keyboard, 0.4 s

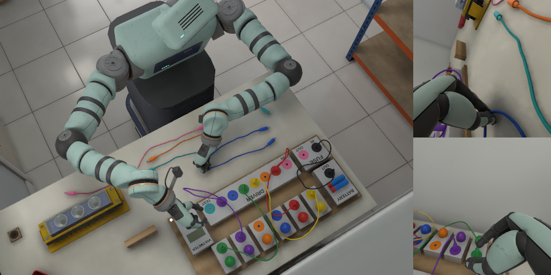R -27 1157 257, 59 78 21, 35 0 -94, 10, tips 13 23 105, 13 55 105, 6 36 63. L -16 1327 447, 24 94 -25, 64 5 77, 0, tips 14 -32 106, 15 -39 104, 5 -38 52. Base. Camera 2180, -1 92 39, 100 1 0

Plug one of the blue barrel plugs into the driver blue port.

R> a1 f1 s1 L> a2 r10 w1
